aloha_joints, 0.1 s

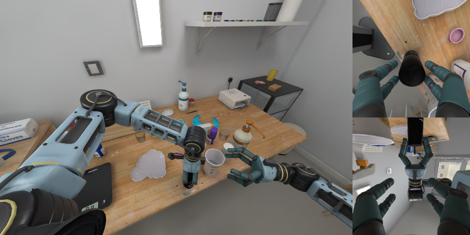R joints 57 57 -80 96 -11 61 -17, 422 -64 217, -17 98 0, -98 -17 0, 66, tips 19 -41 131, 19 41 131, -19 41 131, -19 -42 131. L joints 96 33 -108 117 -92 75 98, 380 75 110, 0 0 -100, 97 26 0, 53, tips 18 34 131, 19 -34 132, -19 -34 131, -19 34 131. Torso joints 658. Base. Head 23 39. Camera 133 33 619, 71 30 -63, 39 -92 0
[1.676, 0.572, -1.885, 2.035, -1.611, 1.303, 1.717, 0.47, 0.018, 0.034, 0.131, 0.019, -0.034, 0.132, -0.019, -0.034, 0.131, -0.019, 0.034, 0.131, 1.001, 0.987, -1.392, 1.677, -0.194, 1.058, -0.301, 0.59, 0.019, -0.041, 0.131, 0.019, 0.041, 0.131, -0.019, 0.041, 0.131, -0.019, -0.042, 0.131, 0.658, 0.000, 0.000, 0.000, 0.400, 0.681]

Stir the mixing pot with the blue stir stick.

[1.725, 0.587, -1.835, 2.049, -1.541, 1.356, 1.705, 0.47, 0.018, 0.034, 0.131, 0.019, -0.034, 0.132, -0.019, -0.034, 0.131, -0.019, 0.034, 0.132, 1.001, 0.987, -1.392, 1.678, -0.194, 1.057, -0.301, 0.59, 0.019, -0.042, 0.131, 0.019, 0.041, 0.131, -0.019, 0.041, 0.131, -0.019, -0.041, 0.131, 0.658, 0.000, 0.000, 0.000, 0.399, 0.681]
